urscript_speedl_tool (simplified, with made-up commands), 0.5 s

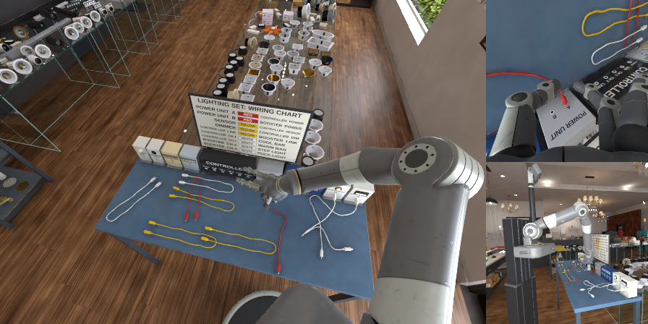R 78 887 474, -41 86 31, -74 -51 44, 23, tips 0 -24 176, 30 122 160, 0 22 178, -30 125 156. Base. Head 48 54. Camera 969, 0 81 59, 100 0 0

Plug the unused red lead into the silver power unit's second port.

speedl(in_tool([0.057, 0.046, 0.020, 0.16, -0.30, 0.56]), a=5)
rq_move(217)
set_thumb([0.000, 0.000, 0.000])
set_index([0.000, -0.003, 0.003])
set_middle([0.000, 0.000, 0.000])
set_ring([0.000, 0.000, 0.000])
set_base([0.000, 0.000, 0.000])
set_head([0.00, 0.00])
